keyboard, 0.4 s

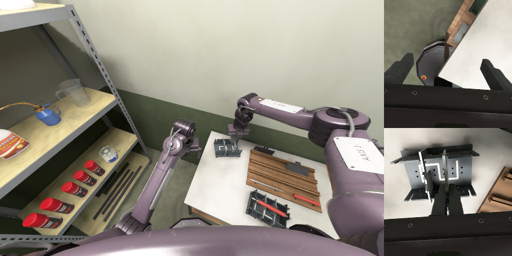R 253 638 455, 0 100 0, 100 0 1, 3. L -28 569 308, 0 100 0, 100 0 6, 110. Base. Camera 1452, 0 76 65, 100 0 0

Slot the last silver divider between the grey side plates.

R> d1 f28 x3
